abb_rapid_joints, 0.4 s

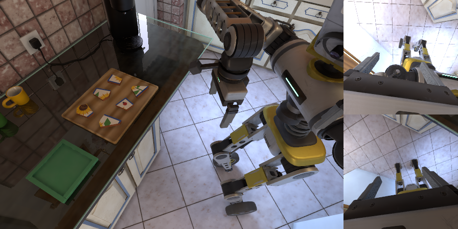R joints 117 10 -83 95 -63 98 -92, 340 31 1129, 0 0 -100, 0 -100 0, 110. L joints 21 129 39 128 -21 102 -126, 165 226 1213, 0 0 -100, 0 -100 0, 110. Torso joints 399. Base. Camera 526 341 1551, -10 -57 -82, -99 13 3
T_ROB_R: MoveAbsJ [116.5,9.6,-83.5,94.5,-62.8,98.1,-91.6], vmax, fine, tool0;
T_ROB_R: g_MoveTo 110.0;
T_ROB_L: MoveAbsJ [20.7,129.1,38.5,128.1,-20.9,102.0,-126.3], vmax, fine, tool0;
T_ROB_L: g_MoveTo 110.0;
Set_torso [399.3];
Set_base [0.0,0.0,0.0];

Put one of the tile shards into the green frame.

T_ROB_R: MoveAbsJ [116.5,9.8,-83.4,94.7,-62.8,98.1,-91.6], vmax, fine, tool0;
T_ROB_L: MoveAbsJ [20.4,129.4,38.6,128.0,-20.9,101.7,-126.3], vmax, fine, tool0;
Set_base [21.6,-1.6,-7.6];
